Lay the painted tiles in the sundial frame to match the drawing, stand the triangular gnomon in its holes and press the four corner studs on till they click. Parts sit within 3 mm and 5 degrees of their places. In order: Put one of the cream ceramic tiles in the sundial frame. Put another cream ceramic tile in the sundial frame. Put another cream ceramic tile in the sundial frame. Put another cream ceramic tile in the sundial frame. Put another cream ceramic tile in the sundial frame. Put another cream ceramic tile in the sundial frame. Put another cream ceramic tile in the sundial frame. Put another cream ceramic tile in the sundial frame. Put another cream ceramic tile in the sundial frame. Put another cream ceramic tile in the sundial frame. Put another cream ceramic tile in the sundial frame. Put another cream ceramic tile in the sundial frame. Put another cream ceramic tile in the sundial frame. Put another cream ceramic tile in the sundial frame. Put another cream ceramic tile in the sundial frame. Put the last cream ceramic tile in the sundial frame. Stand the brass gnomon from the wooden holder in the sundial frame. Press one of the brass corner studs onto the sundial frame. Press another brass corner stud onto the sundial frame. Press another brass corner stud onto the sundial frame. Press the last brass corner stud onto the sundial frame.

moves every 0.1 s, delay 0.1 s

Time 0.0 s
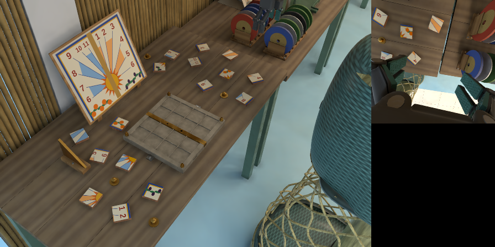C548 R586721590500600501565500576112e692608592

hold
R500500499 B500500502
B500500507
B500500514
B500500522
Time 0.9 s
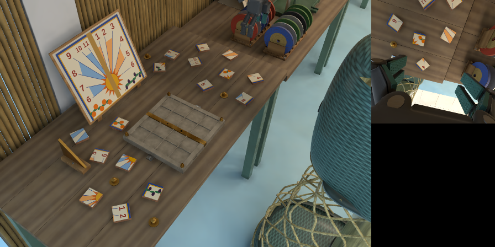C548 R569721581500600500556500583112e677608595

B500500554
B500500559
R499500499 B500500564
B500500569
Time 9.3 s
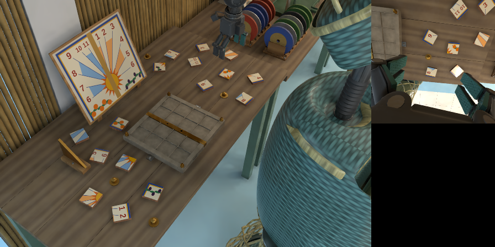C548 R543721546500600501570500571112e650608540

R502514517500496500490
R503522527500494500500
R503527533500493500480e499522517
R504533535500492500500e498526519
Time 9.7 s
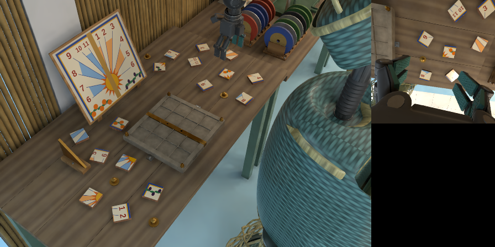C548 R544728554500600500565500576098e649612544

R505537535500492500490e496525518
R504541530501493500500e492524517
R503544524501495500500e490524516
R503544516501497500500e488521514
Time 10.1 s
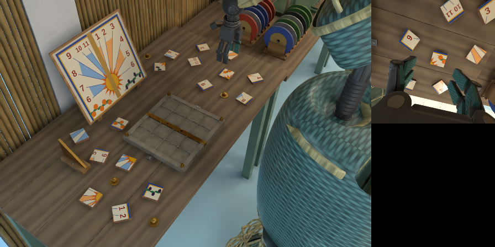C548 R546745569500600500556500583082e647623552

R502541510501498501500e487518512
R501532505e489512508
R500522501e491508505
R500511499500500500500e495505503
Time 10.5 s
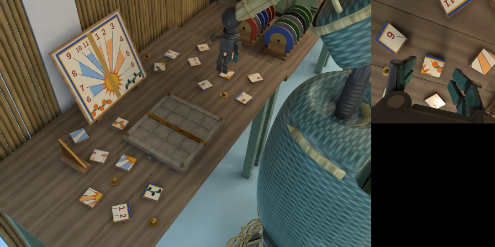C548 R547761573500600500554500584082e642631557

Re499502501
hold
hold
hold
hold
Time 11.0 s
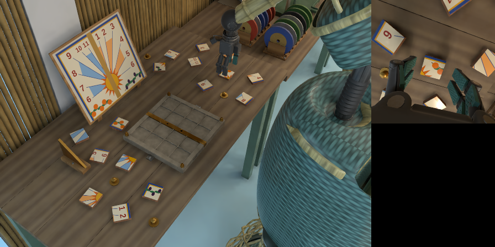C548 R547763573500600500554500584082e641632558

hold
R499499499
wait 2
R500500499
hold
R500504500500500500489
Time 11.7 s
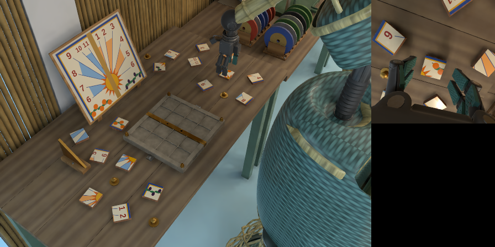C548 R546763573500600500554500584082e640632558

R500512500
R500517499
R500516499e494507504
R500511499501500500490e496506503
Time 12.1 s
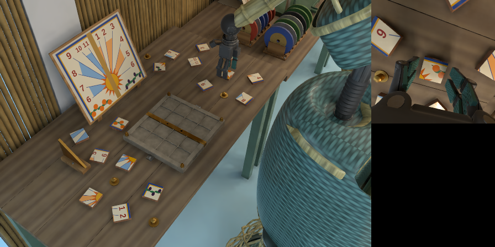C548 R546769573500600500554500584071e638634559

R501506499
R500502500
hold
hold
R500499499500500500492
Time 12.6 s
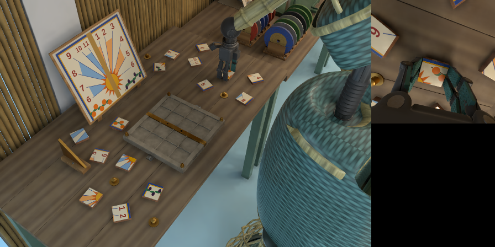C548 R547771573500600500554500584061e637636560

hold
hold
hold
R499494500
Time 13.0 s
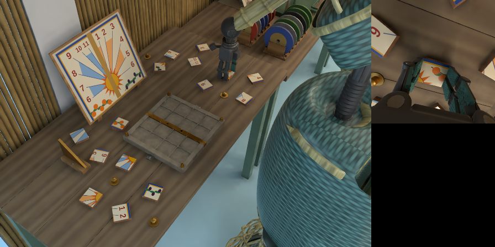C548 R547771573500600500554500584056e637635560

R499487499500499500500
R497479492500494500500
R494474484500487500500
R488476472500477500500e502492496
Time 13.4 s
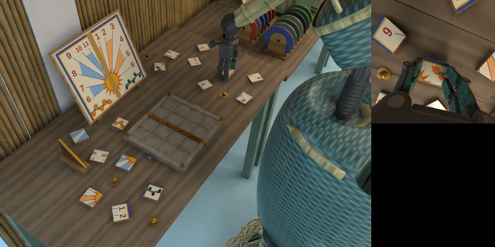C548 R546765570500600500548500588056e639633558

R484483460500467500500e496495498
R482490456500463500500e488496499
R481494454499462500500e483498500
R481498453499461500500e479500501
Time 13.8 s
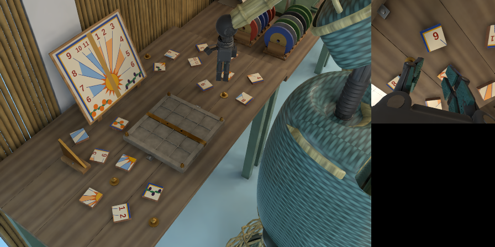C548 R539758554500600501501499600053e637629557

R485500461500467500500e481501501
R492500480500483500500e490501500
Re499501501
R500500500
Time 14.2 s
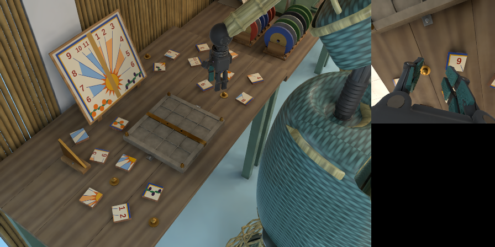C548 R534758541501600501464499593053e629629557

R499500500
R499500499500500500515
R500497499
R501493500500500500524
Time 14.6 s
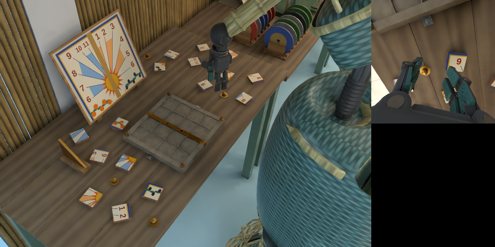C548 R534758541500600501464499593066e629629557

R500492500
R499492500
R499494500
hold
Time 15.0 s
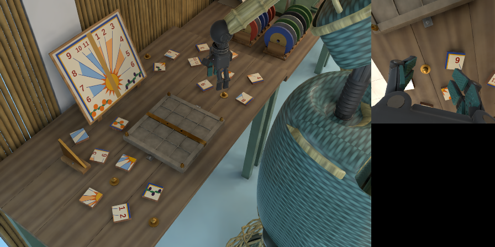C548 R534754541500600501464499593082e631628556

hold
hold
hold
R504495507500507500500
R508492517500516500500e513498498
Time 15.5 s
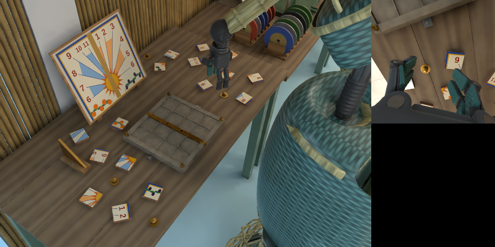C548 R534754541500600501465500594082e631628556

R512493528500526500500e519500499
R515497536500533500500e520501499
R516500540500537500500e518501499
R517505542500538500500e514501499
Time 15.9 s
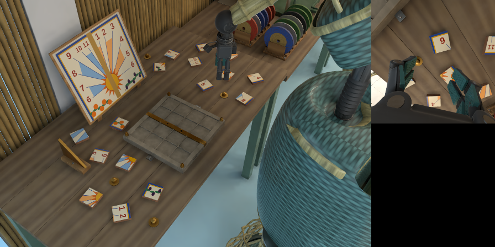C548 R540752554500600500507500600082e639627555

R516514538500534500500e506504501
R513522530501528499500e499507504
R508524518501517499500
R503520508501507500500
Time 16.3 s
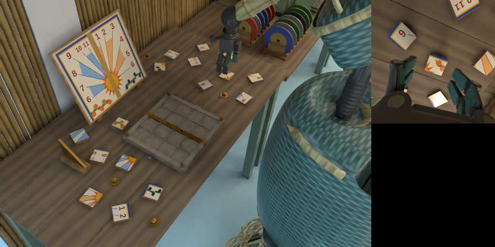C548 R546759570500600500552500585082e642630556

R501511501
hold
R500499499500500500500
hold
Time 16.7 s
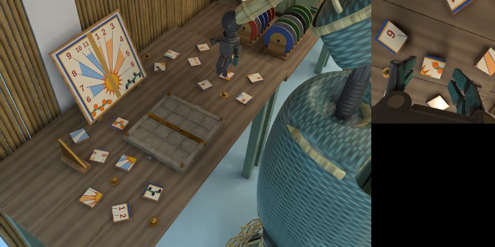C548 R547763571500600500555500584082e640631557

R499502500500500500489
R499509499
R499516499500499500500
R499517499e493509505
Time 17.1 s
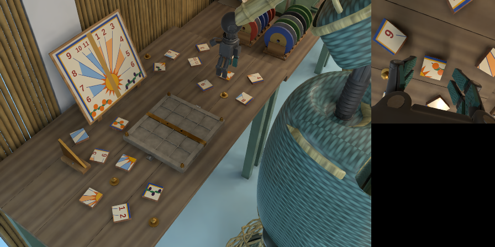C548 R546766571500600500555500584082e639632558

R499514500e495508504
R500509500e497504502
R500504499e498502501
R500500499500500500489e501501501
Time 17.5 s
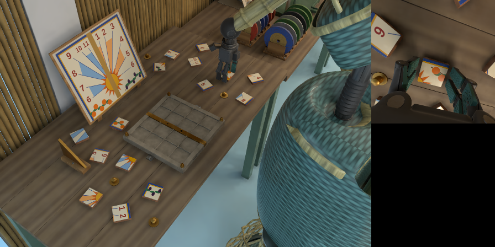C548 R546771571500600500554500584071e636635559

hold
hold
R500500499500500500492
hold
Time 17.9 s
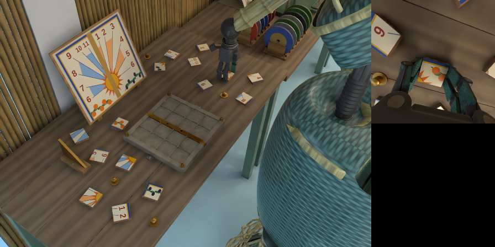C548 R546771571500600500554500584058e637635560

hold
hold
R499494500
R499487499501499500500
R497479492501494500500
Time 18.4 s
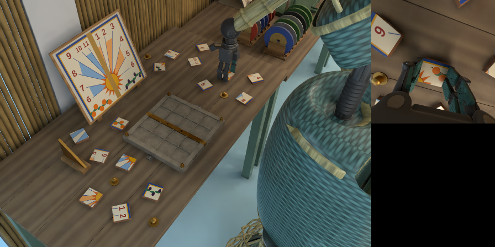C548 R546771571500600500554500584056e637635560

R494474484500487500500
R488476472500477500500e503492496
R484483461500467500500e495496498
R482490456500463500500e487497499
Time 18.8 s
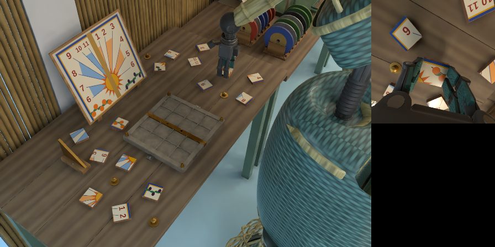C548 R544761564500600501536500593056e639630557

R481494455499461500500e482498500
R481497455499461500500e479498500
R481498455500462500500e476500500
R482499455500462500500e475502501
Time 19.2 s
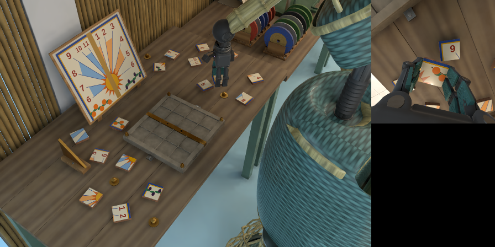C548 R536758544500600500478500598056e631628557

R482500455499462500500e473501500
R482500455499461500500e471501499
R482500454499461500500e469502498
R481499454499462501500e467501496
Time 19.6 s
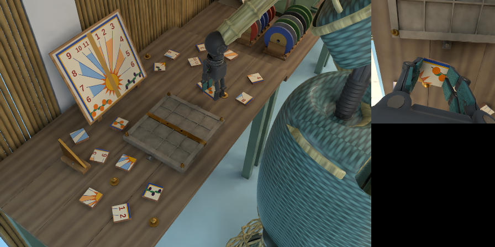C548 R528758525501600501427500569056e618629556

R481499455499462501500e467502496
R482500456499462500500e465503495
R482500455499462500500e463503493
R482500455499462501500e463504492
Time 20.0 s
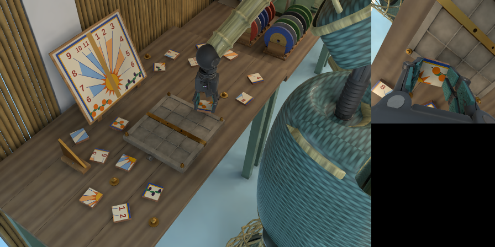C548 R520758505501600501401500516056e603629554

R482500455499461501500e463505491
R482500455499461500500e461506489
R481501456500462500500e460507488
R482502459500465501500e463508488
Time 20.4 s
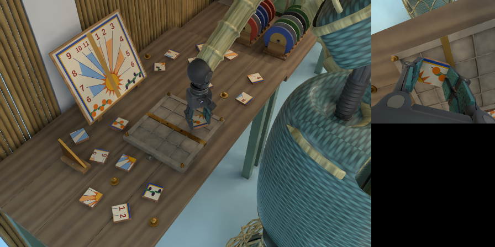C548 R512758485501600500409501458056e585630549

R485503463499469501500
R489505472499476500500
R493507481499484500500
R496505490499492500500
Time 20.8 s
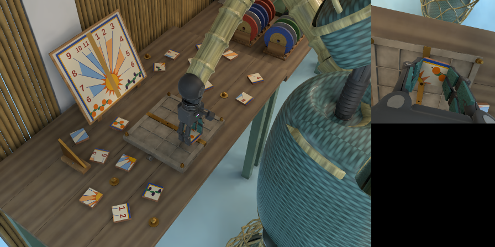C548 R505760469500600501438501421056e570633543

hold
hold
R501499501500501501500
R500500500
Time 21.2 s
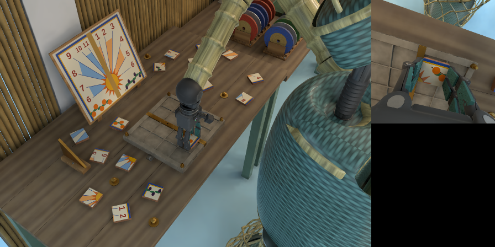C548 R504761466501600500444500417056e567635542

hold
hold
hold
R501499501
hold
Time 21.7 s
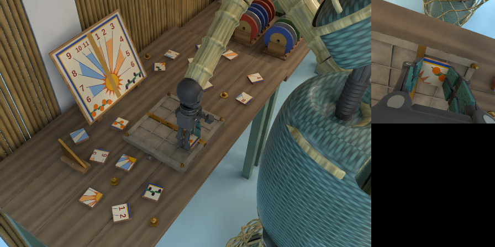C548 R504761466500600500444500417056e567634542

hold
hold
R500507500e496506500
R500513500501500500500e492509500
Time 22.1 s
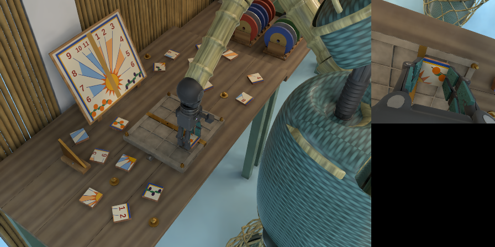C548 R505761467500600500444500417056e568634543

R500513500
R500509499
R501504499
R500501500
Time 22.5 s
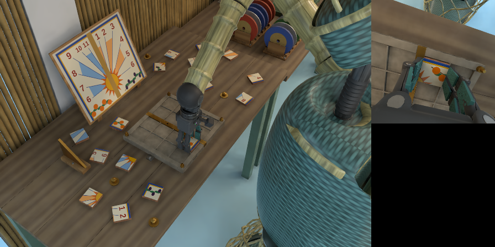C548 R505766467500600501444501417056e565637542

hold
hold
R500501500500500500505
hold
hold
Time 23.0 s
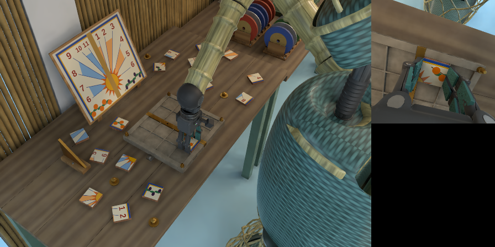C548 R505766467500600501444501417056e565637542

hold
R499497500
R499491500
R504485505
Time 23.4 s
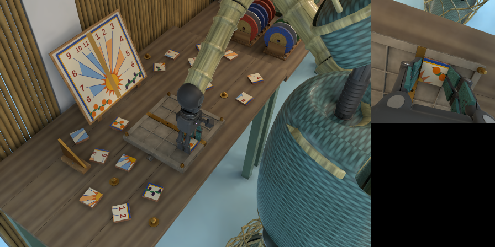C548 R505766467500600501444501417061e565637542

R513483514500501500500e526491510
R523486524500502500503e538493517
R530491533500502500500e547495520
R534495538500502500503e553497521
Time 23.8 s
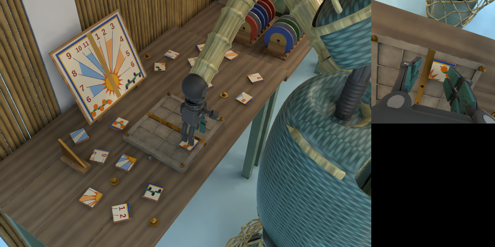C548 R510760473500600501442501418063e576633546

R535497539500503500500e556499520
R536499539500503499500e556502518
R536500539501503499500e557503515
R535500539501503499505e558505513
